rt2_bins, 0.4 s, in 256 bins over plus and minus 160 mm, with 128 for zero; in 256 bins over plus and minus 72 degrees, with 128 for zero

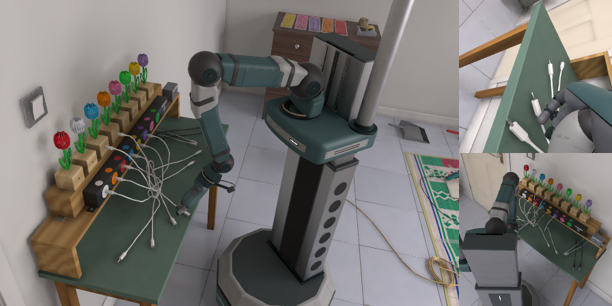R 439 -83 24, 12 -43 -90, 93 36 -5, 28, tips 16 16 110, 16 76 109, 7 44 74. Base. Camera 877 855 1040, -44 -68 -59, -86 50 7

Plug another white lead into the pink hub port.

0 137 128 126 127 123 128 198 128 130 128 128 126 128 128 128 128 128 128 128
